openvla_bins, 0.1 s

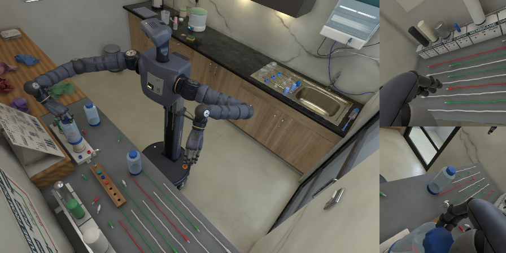R -698 -41 1187, -11 67 73, 95 28 -12, 40, tips 15 17 124, 24 72 125, 6 73 125, -10 43 56, -22 42 51. L -3 131 1058, -11 67 74, 25 -70 67, 96, tips 15 12 123, 21 -106 124, 4 -106 125, -13 -107 122, -28 -104 102. Base. Camera 2079, 11 -67 -74

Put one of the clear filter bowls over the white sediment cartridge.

127 132 133 131 121 120 66 128 128 128 128 128 128 128 128 128 128 128 128 128 128 128 128 128 128 128 128 128 255 128 128 128 128 128 128 128 128 128 128 128 128 128 128 128 128 128 128
